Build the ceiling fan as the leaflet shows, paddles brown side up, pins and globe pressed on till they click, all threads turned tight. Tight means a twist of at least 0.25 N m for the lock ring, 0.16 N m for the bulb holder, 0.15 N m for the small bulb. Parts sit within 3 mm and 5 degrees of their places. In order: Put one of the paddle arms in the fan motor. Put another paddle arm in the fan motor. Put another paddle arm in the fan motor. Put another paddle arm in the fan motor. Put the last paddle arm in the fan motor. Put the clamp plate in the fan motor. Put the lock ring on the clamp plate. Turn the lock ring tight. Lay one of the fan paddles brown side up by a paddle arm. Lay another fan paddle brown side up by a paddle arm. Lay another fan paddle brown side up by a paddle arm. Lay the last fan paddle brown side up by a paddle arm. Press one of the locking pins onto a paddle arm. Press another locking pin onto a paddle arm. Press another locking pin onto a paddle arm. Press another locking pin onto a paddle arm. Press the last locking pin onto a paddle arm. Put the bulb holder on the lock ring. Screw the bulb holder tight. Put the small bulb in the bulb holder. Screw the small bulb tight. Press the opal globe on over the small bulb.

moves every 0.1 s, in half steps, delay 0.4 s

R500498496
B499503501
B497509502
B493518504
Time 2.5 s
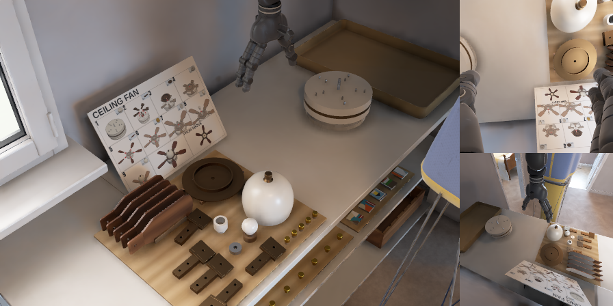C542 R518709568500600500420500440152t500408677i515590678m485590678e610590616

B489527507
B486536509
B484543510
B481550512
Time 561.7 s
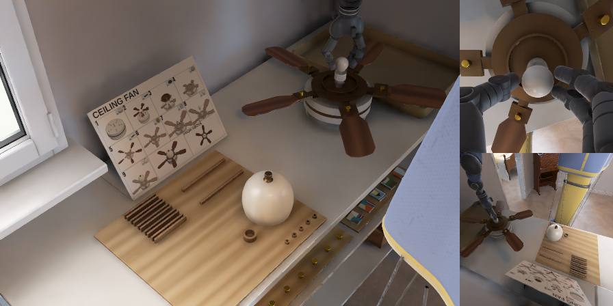C542 R585748640500600501591500542046t500465677i515534679m485533679e657593589

R500498496500474500500t500501499i500498499m500498499
R498496496500492500500t500503499i500496499m500497499
Rt500507498i500494498m500496499
Rt500509498i500493498m500495499
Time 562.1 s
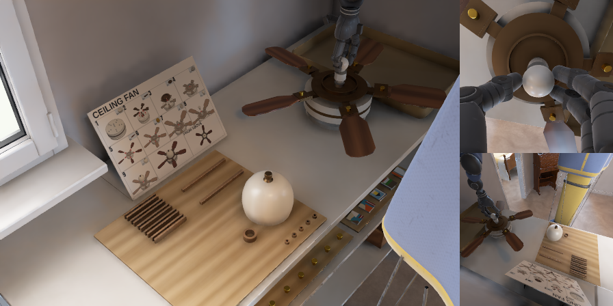C542 R585749639499600500551500586038t500469677i515531679m485529679e657592588

R498494496502508500500i500492498e504520504
R498494498502534500500i500491498m500494498e517536507
R498494498500562500500m500493498
R498494498500586500500
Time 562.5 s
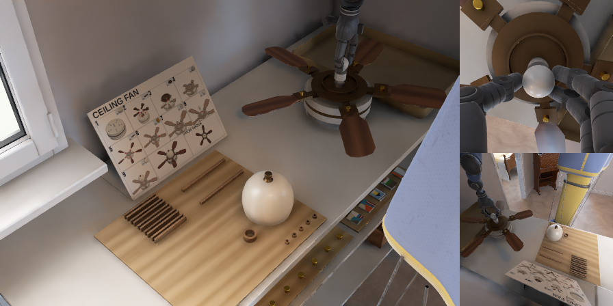C542 R585749639499600500544500590035t500471677i515530678m485528678e658594589

R498496498500598500500i500492498
R498494500500602500500e512540505
R500494500500600500500
R500496500502602498500
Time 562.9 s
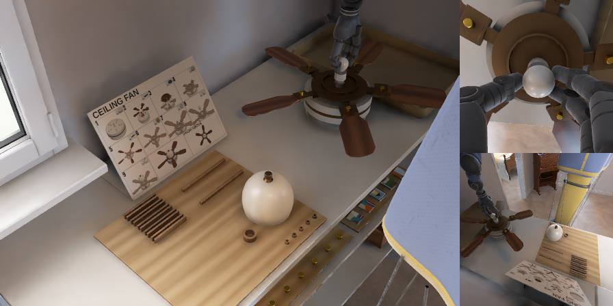C542 R585749639499600501571500571034t500472677i515530678m485527678e662598589

R500496500502600498500
R500494500500598500500e500532502
R502494500500600500500
R504494498500600498500
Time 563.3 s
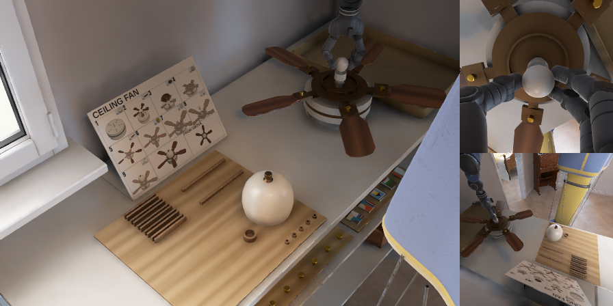C542 R585749640500600501600500501034t500471677i515529678m485527678e666606590

R504494498500600498500
R504494498500600498500
R506494497500600498500e500532502
R506494495500600500500i500494498m500496499
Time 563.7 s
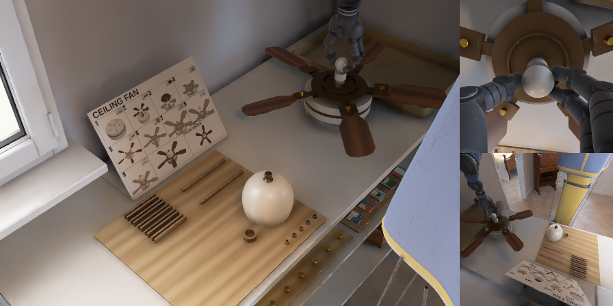C542 R584749640501600501573500432035t500471677i515529678m485527678e669613591

R506494495500600500500
R505494493498600498500e498528498
R505494493498600498500
R503496492500600500500
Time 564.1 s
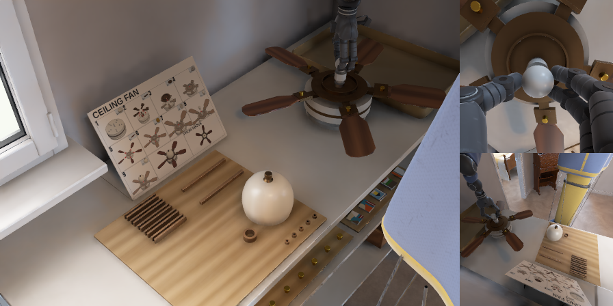C542 R585749641501600500516500401035t500470677i515529678m485526678e671620591

R503494492500600500500e504530500
R503494492498596500500e500524500
R501494492498594500500e498524500
R501494490498594500500e498524500
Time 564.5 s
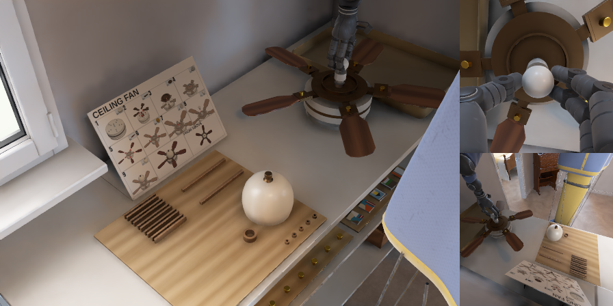C542 R585749641501600499435500424035t500471677i515529678m485527678e673625591

R501494490500596500500
R499494490500594500500
R499494490498596500500
R497494492498594500500e498520498
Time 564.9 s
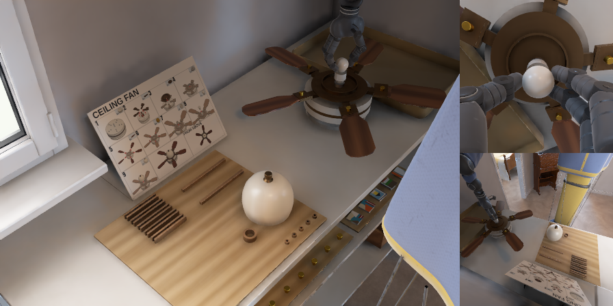C542 R586749641500600499401500487035t500471677i515529678m485527678e676630590

R495494492500594500500i500492498m500493498
R495494492500596500500
R495494494500596500500
R495494494500590500500t500506498i500495499m500495499e496512498
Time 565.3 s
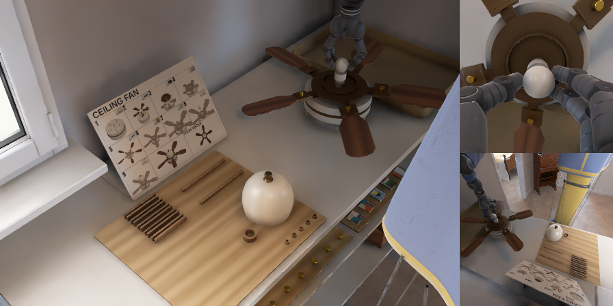C542 R586750640499600499417500556035t500471677i515530678m485528678e678636589

R495494494500574500500t500502500i500499500m500499500e490490503
R497494494500552500500t500499500i500501500m500501500e488480505
R498494496500528500500t500498500i500502500m500502500
Rt500497500i500503500m500503500
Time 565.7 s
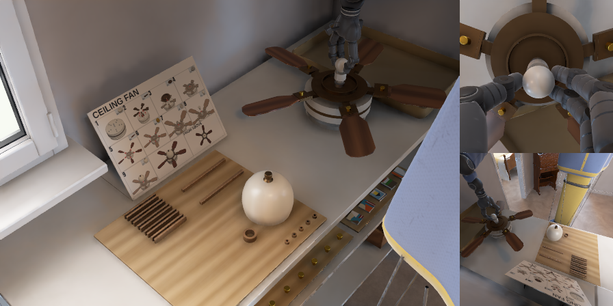C542 R586750640499600500475500597035t500471677i515529678m485528678e679640589

Rt500495500i500504500m500504500
Rm500504499
Ri500501499
R500496496500492500500m500501499
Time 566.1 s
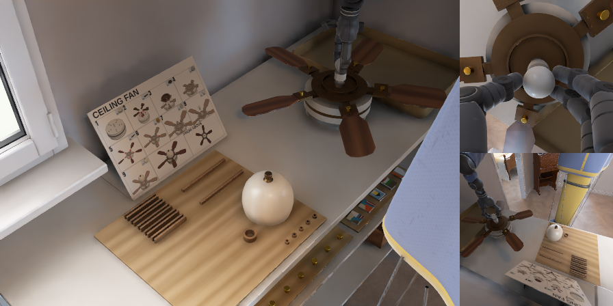C542 R585749639499600500508500600039t500469677i515532679m485530679e678637589

R500496496500466500500e490488503
R500494496500438500500e486468505
R500494498502422500500e486460505
R502496498502418500500
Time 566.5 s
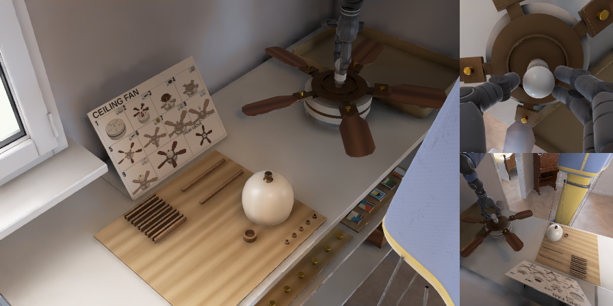C542 R585749639499600500507500600047t500465677i515534678m485534678e678637589

R504496498500414500500e486478503
R502496498500408500500
R500494498500406500500
R502498498500404500500e484482501
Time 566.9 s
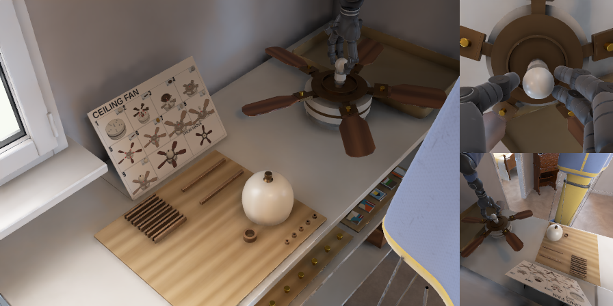C542 R585749639499600500461500592047t500465677i515534678m485534678e677631590

R500496500500404500500
R500494498500402500500
R498494496500400500500e478476504
R500496498500402500500
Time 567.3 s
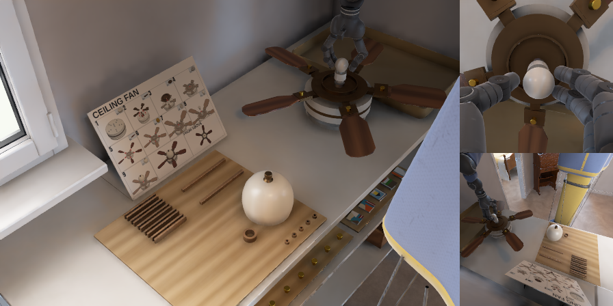C542 R586749640499600499411500545047t500465677i515534678m485534678e675626590

R498496498500410500500
R500498498502416500500
R498498498502412500500
R498496498500406500500
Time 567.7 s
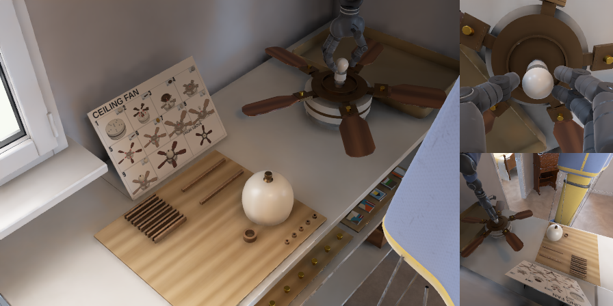C542 R586749640500600498402500481047t500465677i515534678m485534678e673620591

R498496496500402500500
R498496496500400500500
R498496496500406500500t500506499i500495500m500496500
R498498496500422500500i500490500m500490500e492502501
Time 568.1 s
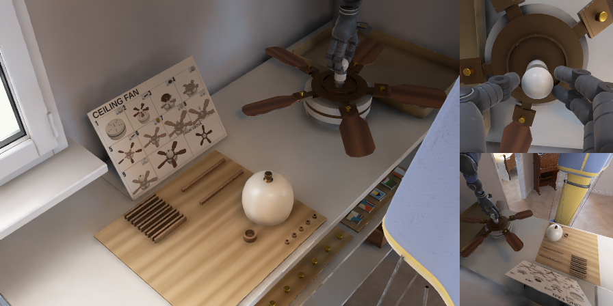C542 R586749640501600499436500423047t500465677i515534678m485534678e670615591

R500498498502444500500t500506499i500495500
R500498498500472500500t500500499i500495500m500496500
Rt500503499i500499499m500500499
Rt500508498i500495499m500496499
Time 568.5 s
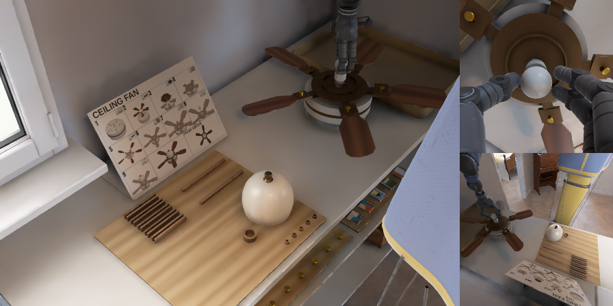C542 R585749640502600500512499401043t500467677i515532678m485532678e666610591

Rt500513497i500492498m500493498
Rt500513497i500491498m500491498
hold
R499494494500516500500t500512497
R500494496500542500500
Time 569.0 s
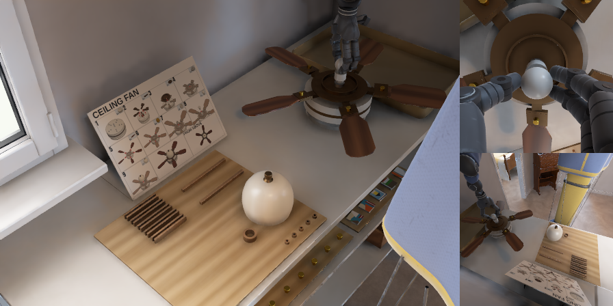C542 R585750640502600500530499405036t500469676i515527678m485528678e666610591

R500496496500566500500
R502496496500582500500
R502494496500590500500e510532501
R502496496500596500500
R502496496500594500500
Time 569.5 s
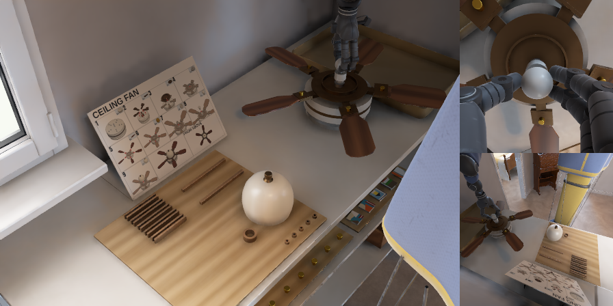C542 R585750641502600500516499401035t500469677i515527678m485527678e667612591

R502494496500594500500
R501494494500594498500e500524500
R501496494500594498500
R500494496500594500500m500490497
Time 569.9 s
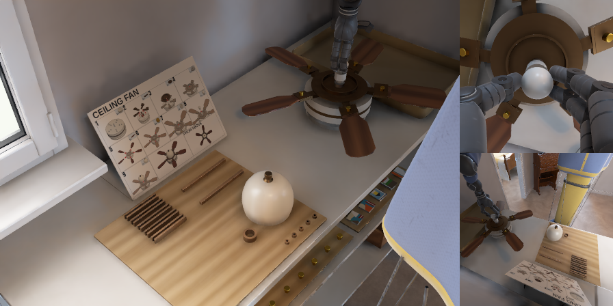C542 R585750640501600499451499413035t500470677i515527678m485527678e671618591

R500494496500596500500e504530500
R500494498500584500500
R500494498500564500500
R500492498500552500500e496502500
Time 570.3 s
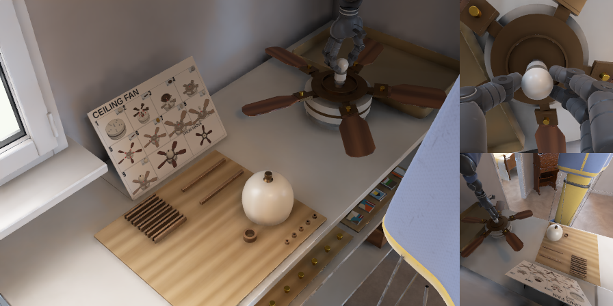C542 R586750640501600499406500465035t500470677i515526678m485528678e673623591

R500492500502548500500m500487497e490484503
R500492500502548500500e494490501
R502490498500548500500
R502490498500548500500
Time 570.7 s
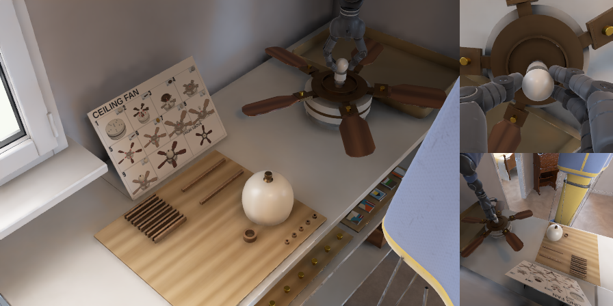C542 R586750639500600498403500525034t500471676i515525678m485529678e675629590

R502492500500548500500
R502492500500536500500
R504490500502516500500
hold
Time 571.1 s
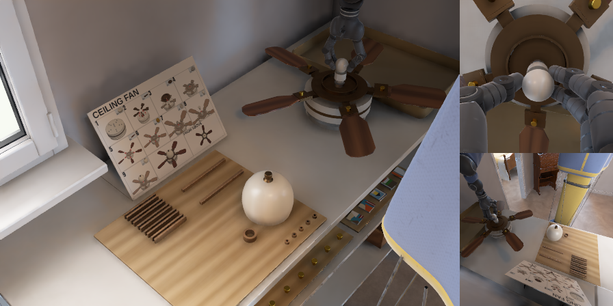C542 R585750639499600499418500557033t500472676i515525678m485529679e675627590

hold
R502490498500502500500t500506498i500495498m500491497
Rt500502499i500499499m500497499
Rt500499500i500501500m500501500
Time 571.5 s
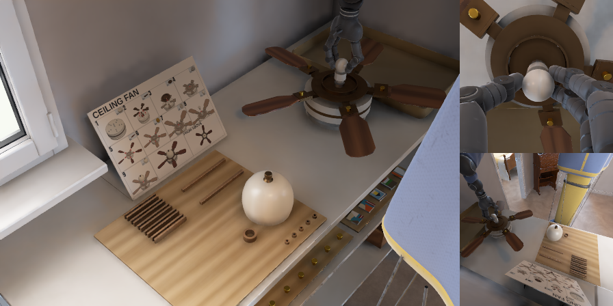C542 R585750639499600499434500575033t500472676i515525678m485529679e676629590

Rt500498500i500502500m500502500
Rt500497500i500503500m500503500
Rt500496500i500504500m500504500
Rt500496500i500505499m500504499
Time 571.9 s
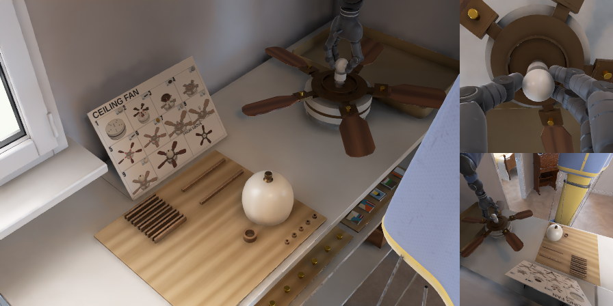C542 R585750639499600499435500576034t500471676i515526678m485530679e676629590

Ri500504499m500502499
Rm500500499
Ri500501500m500499500
R500492498
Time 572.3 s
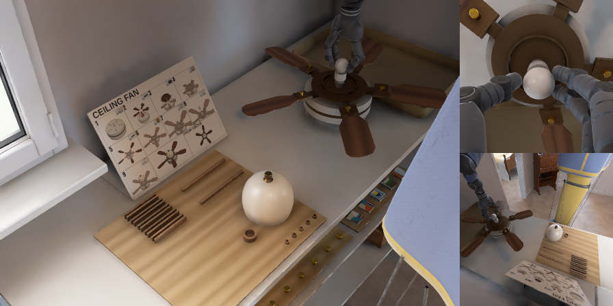C542 R586750639499600499435500576043t500467677i515531679m485533679e676629590

R500474496i500499500e492476503
R497450492t500505500i500496500m500495500e494454503
R492422483500496500500e500448502
R483412465500492500500t500505500i500496500m500495500e502446500
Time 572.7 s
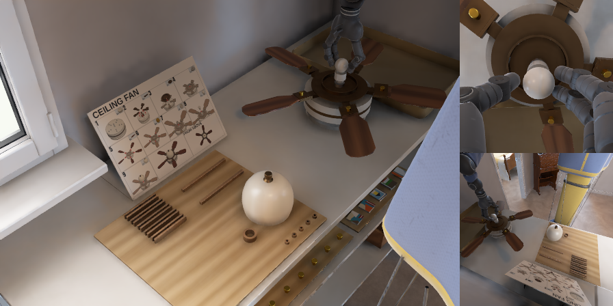C542 R586750639499600499435500576046t500465677i515534678m485534678e676629590

R462436435500484500500t500504500i500496500m500495500e484444499
R443472405500478498500i500496500e460446502
R436496391500476498500t500501500i500500501m500499500e452460502
R434506389500474500500t500504499i500498500m500497499e456486504
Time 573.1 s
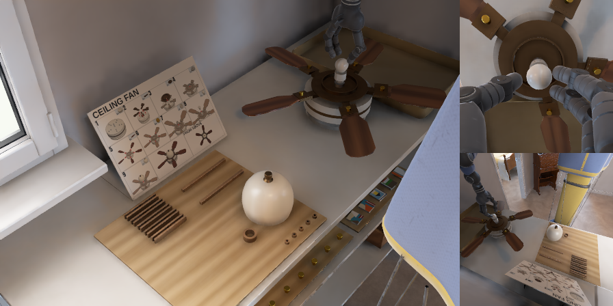C542 R585737637499600499434500575039t500469677i515531678m485530678e677620590

R440516389498474500500t500501500i500498500m500499500e454508504
R440514389498474500500t500504499i500496499m500496499e450512504
R440514389500474500500t500499500i500498500m500500501e444510503
R436512389500474500500e436510502
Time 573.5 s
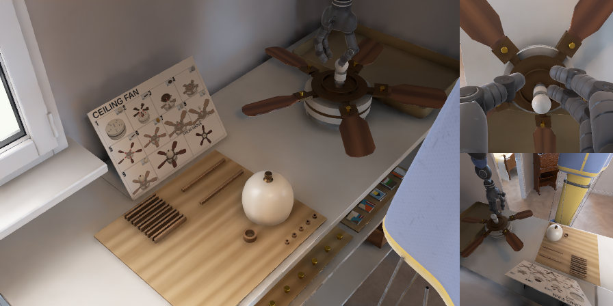C542 R573732617499600500422499563033t500472676i515528678m485527678e672608590

R436512389500474500500t500498501e432510500
R436512389498474500500
R438514389498474500500
R438514391500474500500e419516493
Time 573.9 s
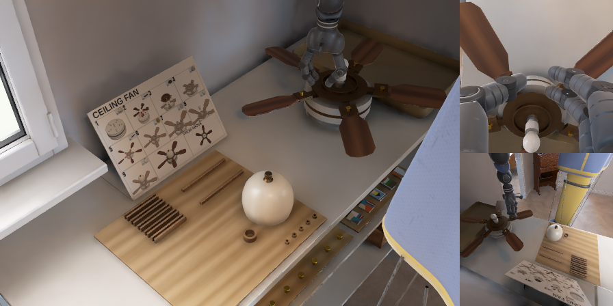C542 R559736593500600500411500546028t500475676i515525678m485525678e661608591

R438512389500474500500e415510489
R438512389500474500500e408512484
R438514389500474500500e406518480
R438512389500474500500e408516478
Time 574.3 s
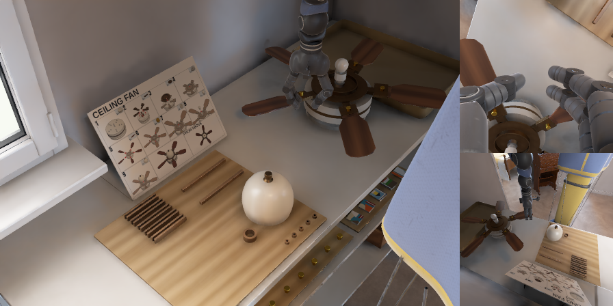C542 R545740570500600500404500527030t500473677i515526678m485526679e644611590

R438514389498474500500e405518472
R439514395500476500500e409522470
R448518408500480502500e419524469
R459524427500484502500e437524473
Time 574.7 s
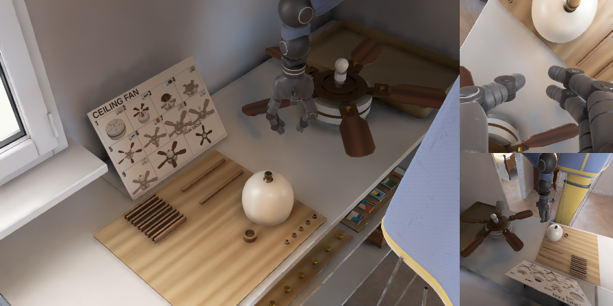C542 R532743546500600501400500508030t500473677i515526678m485526679e623613586

R478530458500490500500
R494532482
R498514498
R500506498
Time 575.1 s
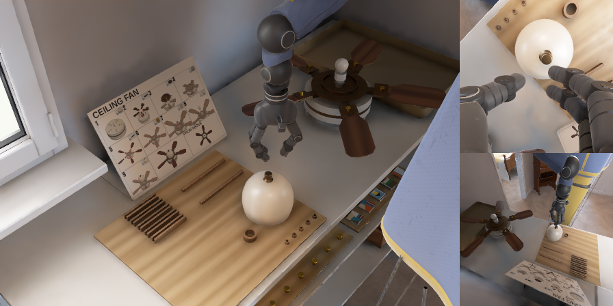C542 R519747525500600501400500491030t500473677i515526678m485526679e602616579

hold
hold
R500514496
R500532498498500502500
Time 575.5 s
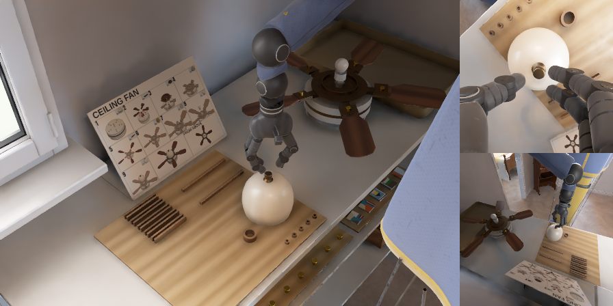C542 R518753521500600501401500488030t500473677i515526678m485526679e596621577

R500540500
R500536500e498522498
R500528496e492516495
R498516496e498512498
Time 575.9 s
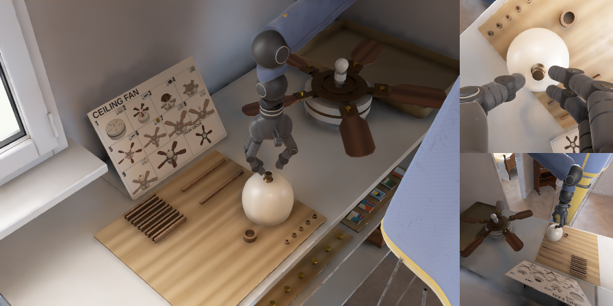C542 R517755521500600500401500488030t500473677i515526678m485526679e596622577

R500506496e502514500
Re502508500
hold
Rt500505500i500496500m500494499
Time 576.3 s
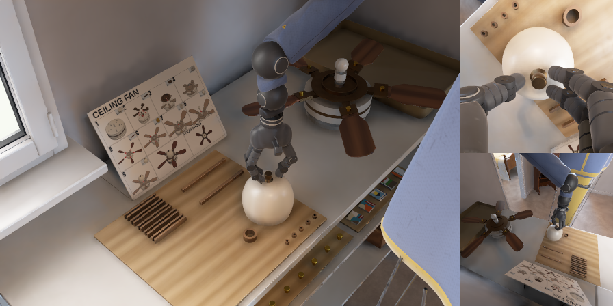C542 R517763521500600500401500488030t500473677i515526678m485526679e596627576

Ri500495500
Rt500506500m500494500
Rt500505500i500495500m500495500
Rt500505500i500495500m500495500
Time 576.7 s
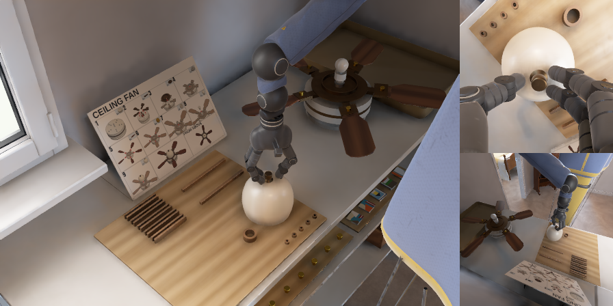C542 R517763521499600500401499488030t500473677i515526678m485526679e596628576

Rt500505500i500495500m500495500
Rt500505500i500495500m500499500
Rt500501500i500495500
Rt500502499i500499500m500497499
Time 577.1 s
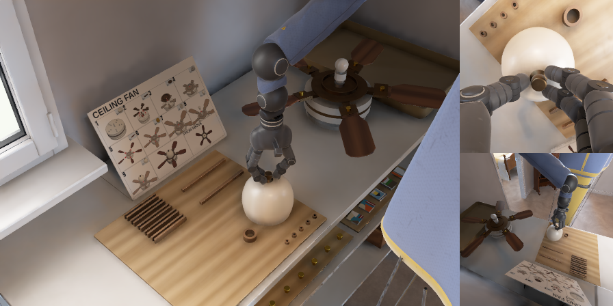C542 R517763521499600500401499488017t500480677i515520678m485519678e596628576

Rt500507497i500496498m500493498
R500500498t500512495i500493497m500489496
Rt500511496m500491497
Rm500491497
hold
Ri500493497
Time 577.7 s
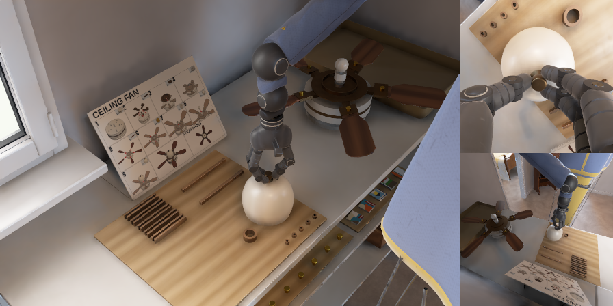C542 R517763521499600500401499488011t500483677i515515678m485517679e596628576

Rt500511496m500490497
hold
Rt500511495
Rt500512495i500492497m500490496
R500488498t500516493i500489496m500487495
R500468498t500517492i500488495m500486494
R502438504t500518492i500487495m500485494
R509410513502504500500t500519491i500486494m500484493
R521402534502510500500e544430518
R535410559500514498500e564434524
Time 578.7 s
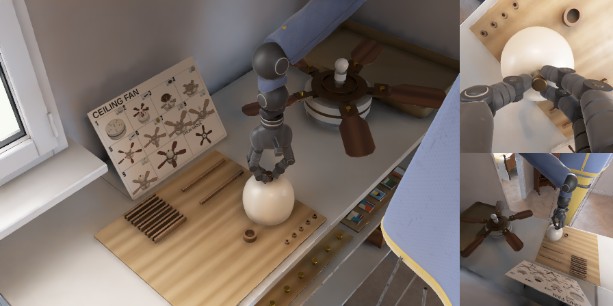C542 R518763521499600500401499488009t500484676i515515678m485516678e597628577

R547426580498518498500t500518492e587450531
R554442594500522500500e599460531
R559458597500522498500e599472527
R557456599500522498500e596472522
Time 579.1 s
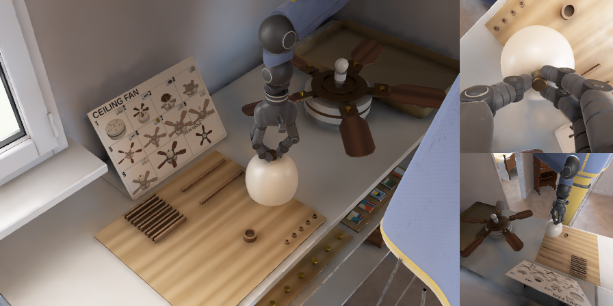C542 R521745527499600501400499492008t500485676i515515677m485516678e603617579

R557454597502524500500e596474518
R557454597502524500500e594480514
R557456595500522498500e589480510
R559456597500522498500e581480505
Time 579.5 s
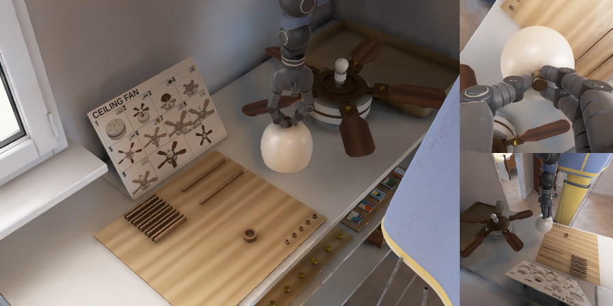C542 R533733548499600500400499508008t500485676i515515677m485516678e623607586

R557454599502522500500e576480501
R557456597502522500500e572482500
R557456597502524500500e568486498
R559456597502524500500e562488497
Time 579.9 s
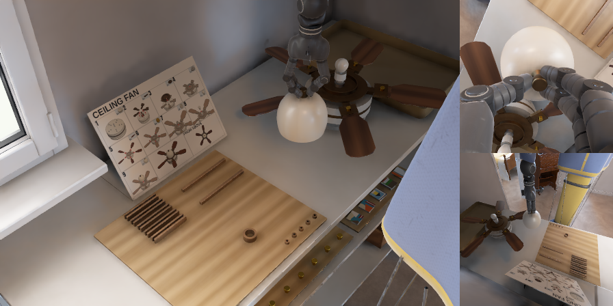C542 R546724571499600500403499526008t500485676i515515677m485516678e644602589

R559454597502522498500e556488495
R554456592502522498500e541474492
R554458594502522500500e533460489
R555458598502522500500e531466489
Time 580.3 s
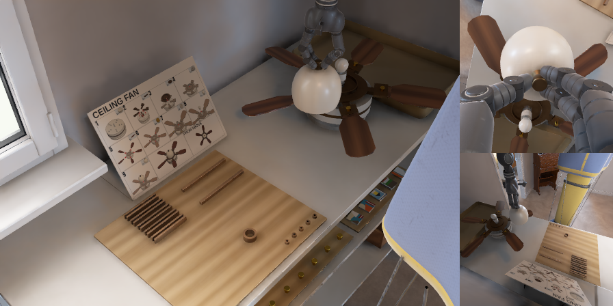C542 R559715593499600500410499543008t500485676i515515677m485516678e661597589

R557474597502522500500e524494496
R556500593502522500500e520512500
R549528582502520500500
R533556559502514500500
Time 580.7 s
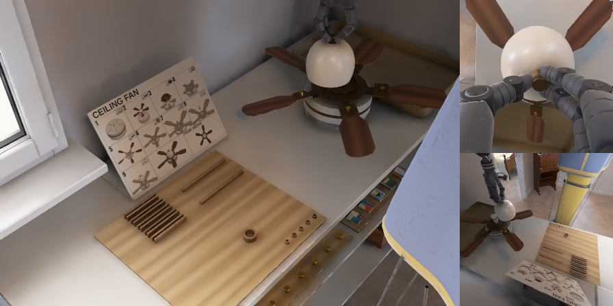C542 R572706615499600500418499557008t500485676i515515677m485516678e672591587

R521574536502508498500
R512584517502504498500e483550512
R502576502502502500500e487546509
R499554494e489536507
